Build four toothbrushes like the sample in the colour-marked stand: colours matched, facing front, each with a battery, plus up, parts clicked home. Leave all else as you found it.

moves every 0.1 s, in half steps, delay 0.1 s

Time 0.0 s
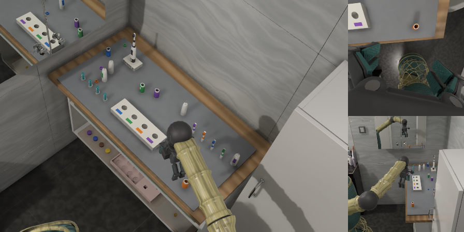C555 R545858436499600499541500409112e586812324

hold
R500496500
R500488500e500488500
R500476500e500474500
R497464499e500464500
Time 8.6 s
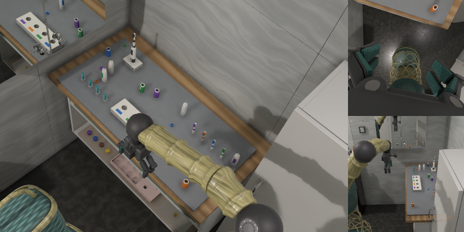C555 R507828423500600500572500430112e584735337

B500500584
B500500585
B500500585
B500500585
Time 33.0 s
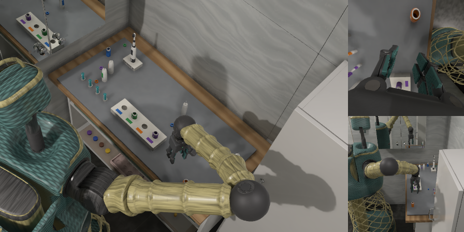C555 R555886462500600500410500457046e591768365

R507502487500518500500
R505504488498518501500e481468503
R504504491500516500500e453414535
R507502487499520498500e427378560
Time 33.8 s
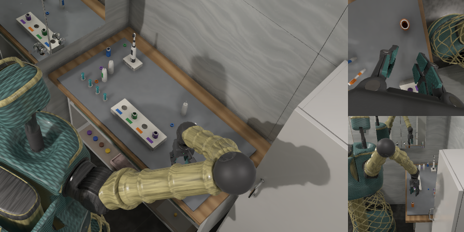C555 R558888456500600500401500486046e574743374

R511506481500526500500e470468520
R509506482500526500500e473474518
R516510469500534500500e473476518
R525520451498552501500e467468528
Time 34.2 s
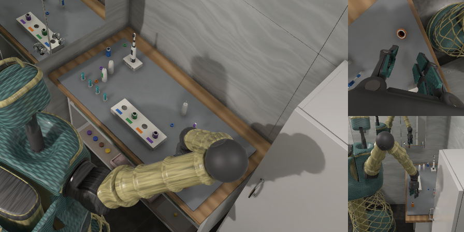C555 R561890451500600500400500506046e568736379

R527526448498558501500e464466548
R518526461500542500500e468470566
R511520478499522498500e477478564
R504510491499510498500e489490539
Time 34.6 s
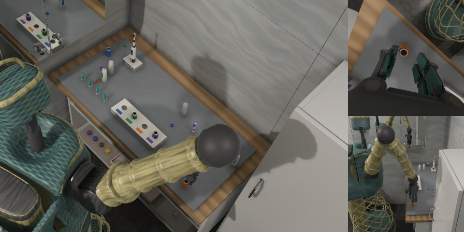C555 R566895442499600501409499541046e561729388

R501502497500502500500e496496513
Re497498504
hold
hold
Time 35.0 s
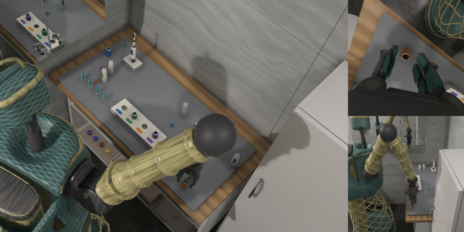C555 R567896440500600500411500545046e560728393

R500510500500498500500
R500522500500496500500
R501532502500496500500
R498534501
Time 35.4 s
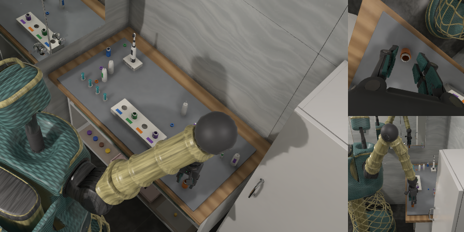C555 R567898440500600500410500543046e561729396

R498526501500498500500
R498516501
hold
R499500498
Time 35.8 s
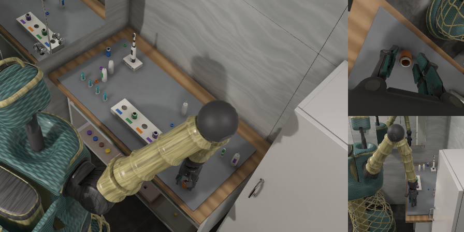C555 R567905441500600500409500542046e563731407

hold
hold
hold
hold
R498500501500500500460
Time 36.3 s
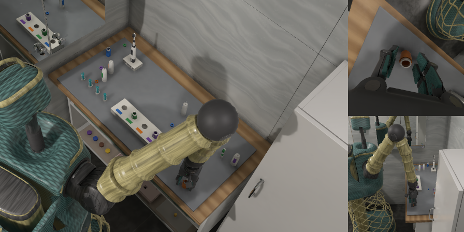C555 R567905441500600500409500542046e563731407

R500500500500500500460
R500500500500500500460
R500500500500500500465
hold
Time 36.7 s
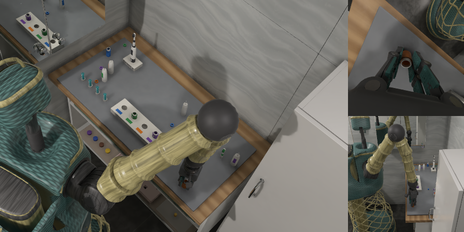C555 R567905441500600500409500542024e563731407

hold
R497488504499496498500
R495468507499488498500
R480452526500468500500
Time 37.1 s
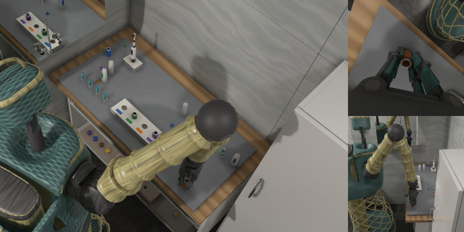C555 R567903441500600500408500540024e562731406

R459448555500440500500
R447456577500420500500
R442466588500410500500e530524484
R442474584501406502500e538530503
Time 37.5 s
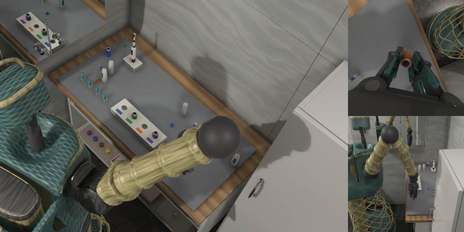C555 R558893454501600499400501493024e563731393

R444480578501404502500
R445482577503404501500
R447484577501406502500
R447484577501406502500e532534544
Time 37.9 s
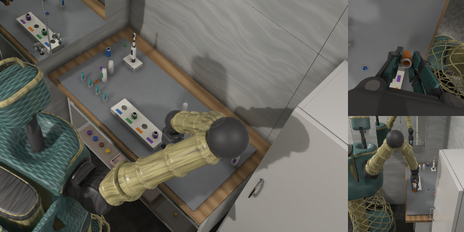C555 R546888471501600500430500428024e571737397

R447486577501404502500
R445486577501406502500
R444488580501406502500
R442496584500406500500e512530584
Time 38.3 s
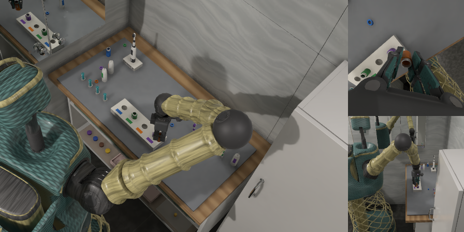C555 R534884488500600499494499400024e576744409

R437504588502404499500e502530596
R442520584501412502500e499536599
R453544567501424502500
R470556542501446502500
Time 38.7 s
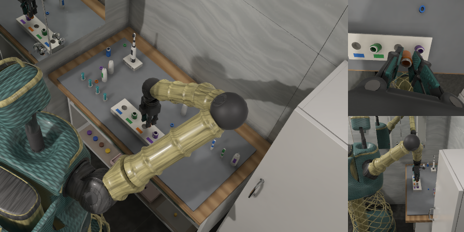C555 R522887505501600499559499419024e577751429

R485550519503476501500
R496534505503494501500
hold
hold
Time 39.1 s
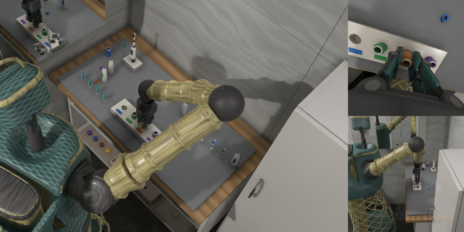C555 R519896509500600500572500431024e577757441

hold
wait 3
R502500499
hold
hold
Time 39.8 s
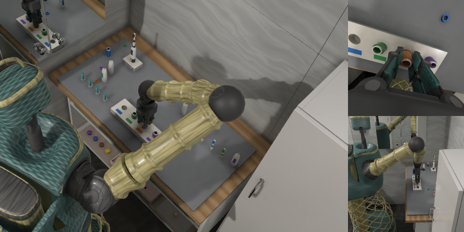C555 R519896509500600500572500431024e577758441

hold
R497502499
R497506499500498500500
R500508500
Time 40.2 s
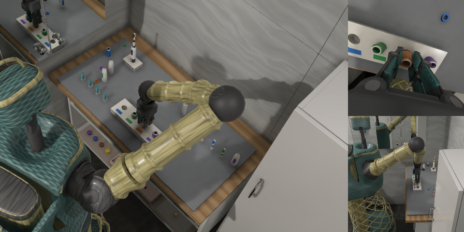C555 R519896509500600500572500431024e577758441

R500510500
R500514500
R498518501
R498520501
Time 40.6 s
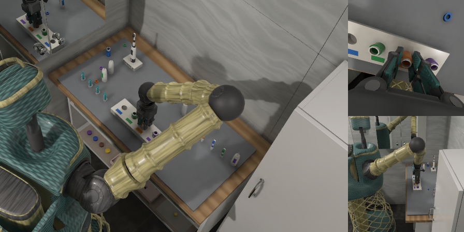C555 R519899509500600500573500431024e578759443

R500520500
R500514500
hold
hold
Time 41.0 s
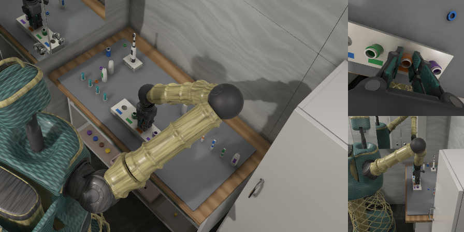C555 R519902509500600500573500431024e577761445

R497502499500500500522
hold
hold
R500498500
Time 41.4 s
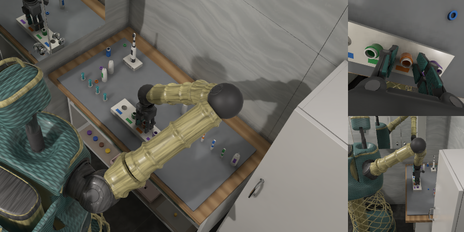C555 R519903509500600500573500431046e577761446

R500486500
R500462500
R497436517499516503500
R495420547500546504500e481464481
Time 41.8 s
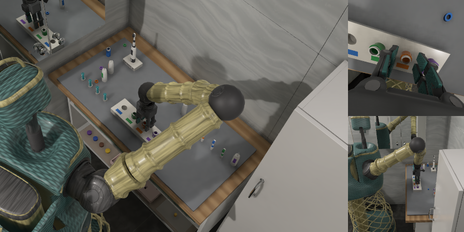C555 R519897509500600500571500430046e578759443

R494426580498570505500e464464509
R493446605496582506500e457476542
R495466617495590507500e451486563
R495480622495596507500e445492573
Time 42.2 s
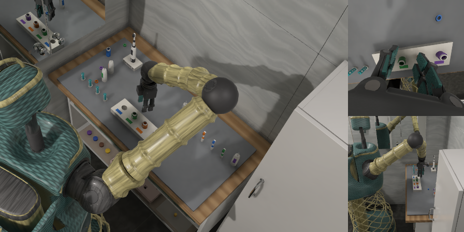C555 R518883528496600499525500403046e571753444

R493488618495598507500e442496575
R487492615495600507500e438498577
R479492608492598506500e431498576
R470494603490598507500e424500575
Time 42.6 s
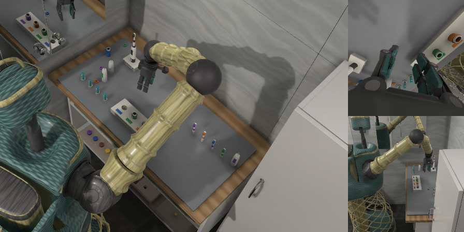C555 R516880553490599499453494412046e559752461

R461494599490598507500e420502572
R452492594489598505500e414502569
R444492587487598505500e409504567
R434494581485598506500e405506564
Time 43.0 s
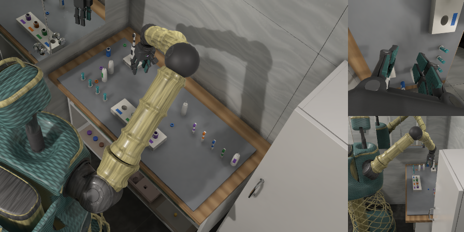C555 R507878575484599499406485468046e541752477

R428496575483596506500e425518556
R426496570483592506500e455532548
R424498566483588506500e472542546
R421506570483590506500e472552550
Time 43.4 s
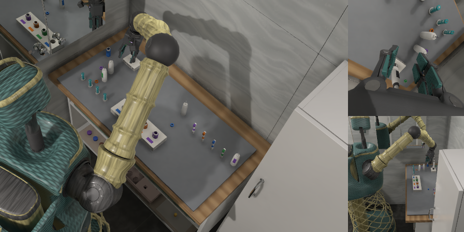C555 R491877591479598498410481539046e525757490

R419516575480592506500e467562555
R419530582479592506500e460578563
R424544584479586506500e461592565
R438556577480576506500e472604559
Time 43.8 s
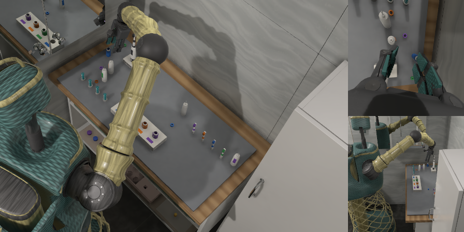C555 R473882608474597498457490590046e517770503

R454560564484562504500e484602548
R474552542490540503500e499582532
R490536523496520502500e506552517
R499518507e510524506
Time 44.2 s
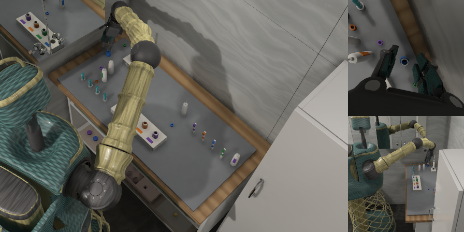C555 R464893620471596498494500600046e513791513

hold
R500500500
R500500500500500500500
hold
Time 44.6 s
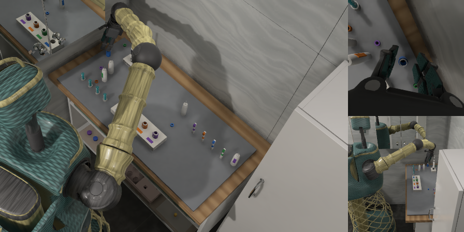C555 R464894621471596499496500600046e514794514

R500504500
R499516498e512516501
R498528496500502500500e521530502
R499536498e522538504
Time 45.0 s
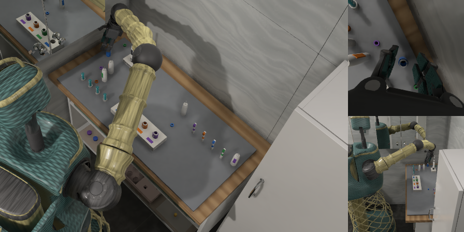C555 R464898621471596499497500600046e516798515

R498536501e521540502
R500528500e517532503
R500518500e512522501
hold
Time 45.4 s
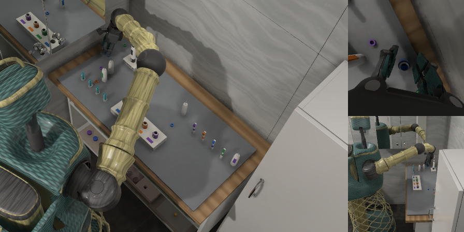C555 R464904621470596499497500600046e519804515

R499500498
hold
hold
R500500500500500500460
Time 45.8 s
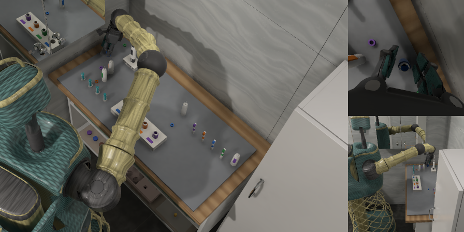C555 R464904620471596499497500600046e520805515

R500500500500500500460
R500500500500500500460
hold
R499494498502498499500
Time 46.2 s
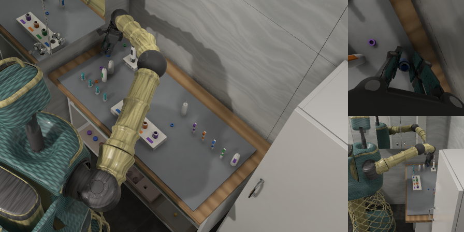C555 R464904621470596499497500600027e520805515

R500472496504492498500e516490492
R508446489508480498500e535482484
R525420474513462495500
R542406458519442493500
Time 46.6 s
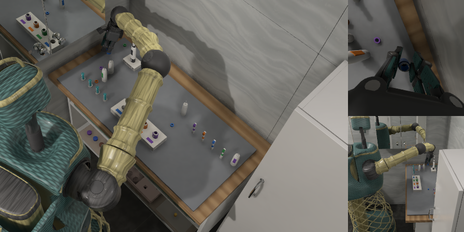C555 R465896619472596500486496599027e523803514

R556408447521430489500
R567422438520422487500
R576434434520416487500
R579440430520412485500
